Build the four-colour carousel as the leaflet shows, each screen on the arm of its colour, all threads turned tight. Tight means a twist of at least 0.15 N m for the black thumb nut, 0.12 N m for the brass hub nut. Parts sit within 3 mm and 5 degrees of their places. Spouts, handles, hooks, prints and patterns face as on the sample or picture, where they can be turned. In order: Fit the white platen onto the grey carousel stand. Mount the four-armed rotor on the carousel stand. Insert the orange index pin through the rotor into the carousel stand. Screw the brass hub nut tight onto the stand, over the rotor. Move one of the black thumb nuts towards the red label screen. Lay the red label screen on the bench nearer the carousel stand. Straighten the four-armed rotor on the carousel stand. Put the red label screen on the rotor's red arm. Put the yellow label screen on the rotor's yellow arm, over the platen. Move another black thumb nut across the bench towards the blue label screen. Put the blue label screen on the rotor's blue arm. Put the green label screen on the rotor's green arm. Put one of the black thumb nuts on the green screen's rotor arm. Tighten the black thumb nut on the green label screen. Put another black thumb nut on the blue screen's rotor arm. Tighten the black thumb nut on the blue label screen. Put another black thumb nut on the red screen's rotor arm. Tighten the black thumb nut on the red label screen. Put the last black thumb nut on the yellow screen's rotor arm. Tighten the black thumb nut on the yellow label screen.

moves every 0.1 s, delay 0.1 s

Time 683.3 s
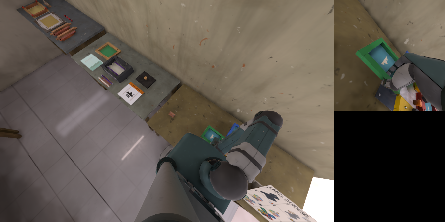C568 R595747273510599492563500577006t516531624i516559625m507545563e615623287

Rt500499500i500501500
Rt500497500i500503500
Rt500495500i500505500
Rt500492500i500510500m500499505
Rt500496500i500508500m500499504
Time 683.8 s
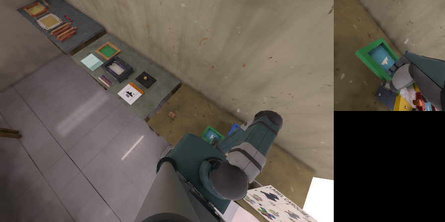C568 R595747273510599492563500577012t515527624i516563625m507545563e615623287

Rm500499508
Rm500499507
Rm499500506
Rm499500504
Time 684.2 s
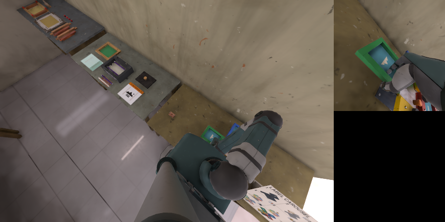C568 R595747273510599492563500577018t515524624i516570625m507543572e615623287

hold
Ri499499500
R500499500
R500491500
R500483500
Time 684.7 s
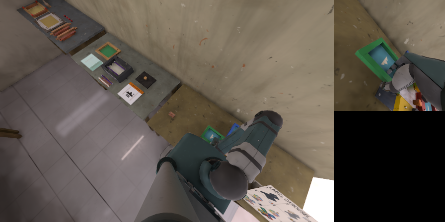C568 R595747273510599492563500577018t515524624i515570625m506543574e615623287

R500478500501501500500
R500476499503503500500
R500476499506506500500
R500478499508508500500
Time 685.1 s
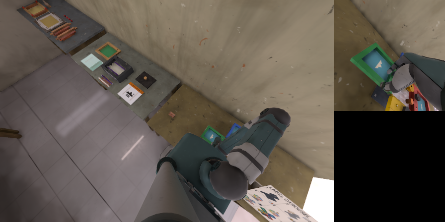C568 R595737273509599495566498575018t515524624i515570625m506543574e616616288

R500480498509509500500
R500483498508508499500
R500487499507506499500
R500492499505504500500
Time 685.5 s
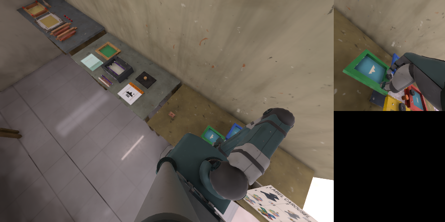C568 R595729273510599506574489566018t515524624i515570625m506543574e617614286

R500496499502502500500
hold
hold
hold
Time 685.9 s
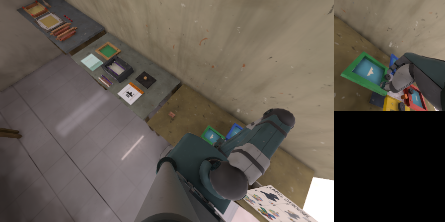C568 R595727273510599509576487563018t515524624i515570625m506543574e617614286

hold
hold
hold
hold
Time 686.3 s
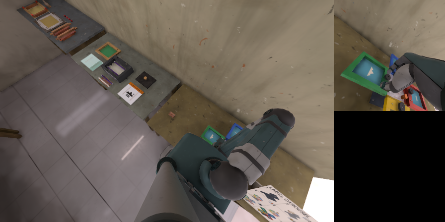C568 R595727273510599509576487563018t515524624i515570625m506543574e617614286

hold
hold
hold
hold
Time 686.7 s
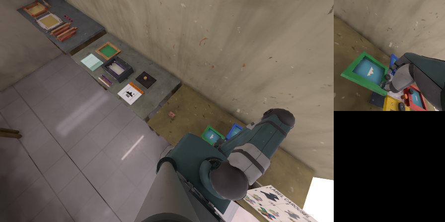C568 R595727273510599509576487563018t515524624i515570625m506543574e617614286

done
